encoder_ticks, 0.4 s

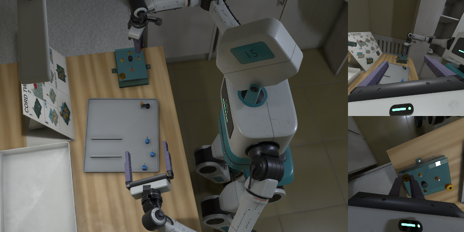R joints 67 78 -65 92 -95 93 -143, 427 -493 62, 0 0 -100, 42 91 0, 27. L joints 31 45 -14 105 -53 72 -37, 438 108 259, 2 -99 -10, -94 -6 33, 128. Torso joints 307. Base. Camera 491 847 1814, -9 -49 -87, -99 10 5
2811,2933,1310,3091,971,3104,425,27,2396,2558,1887,3241,1442,2864,1629,128,307,0,0,2048

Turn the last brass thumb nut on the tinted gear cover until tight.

2794,2931,1331,3092,967,3108,991,22,2396,2558,1887,3241,1442,2864,1629,128,307,0,0,2048
